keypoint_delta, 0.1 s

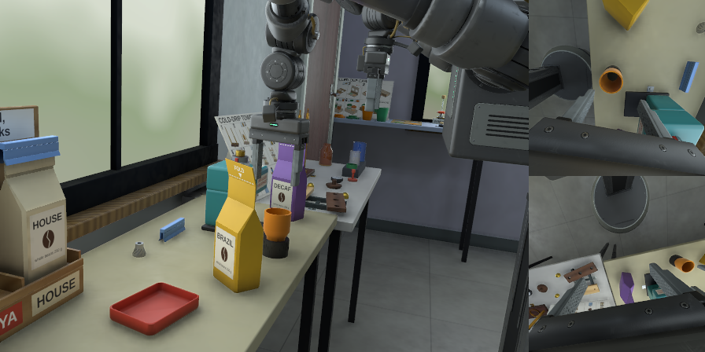R 262 58 1153, 0 100 0, -31 0 -95, 110. L 37 204 953, 0 100 0, -87 0 49, 76. Base. Camera 364, 1 21 98, 100 -7 0

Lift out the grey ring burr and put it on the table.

R500500500500500501500500501 L480463532498500496503500504 B500500500
